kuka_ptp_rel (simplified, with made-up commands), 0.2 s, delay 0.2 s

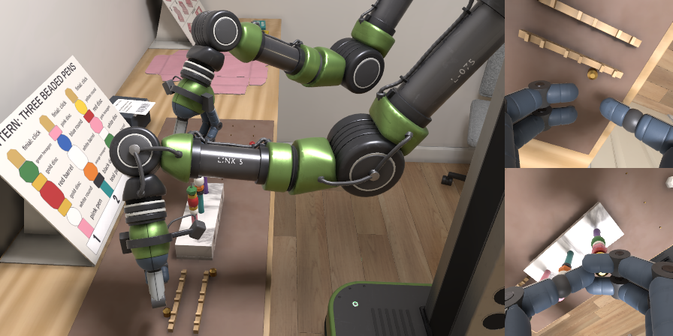R joints -28 25 92 16 -81 156, 581 79 168, 1 -1 -100, -58 -81 0, 0, tips 0 -4 128, 12 3 128, -12 3 128. L joints 8 27 72 -40 -104 -89, 607 360 71, 0 -1 -100, -30 95 -1, 19, tips 0 18 129, 12 -17 131, -12 -17 130. Torso joints 650. Base. Camera 423 858 666, 5 -82 -57, -100 -6 0

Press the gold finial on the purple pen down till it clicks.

R: PTP_REL {A1 -0.03, A2 0.14, A3 0.10, A4 -0.02, A5 -0.23, A6 0.09}
R: SET_thumb({thumb_x 0.0, thumb_y 1.3, thumb_z -0.5})
R: SET_index({index_x 0.0, index_y -1.2, index_z -0.4})
R: SET_middle({middle_x 0.0, middle_y -1.4, middle_z -1.0})
L: PTP_REL {A1 0.00, A2 0.02, A3 -0.09, A4 0.01, A5 0.04, A6 0.03}
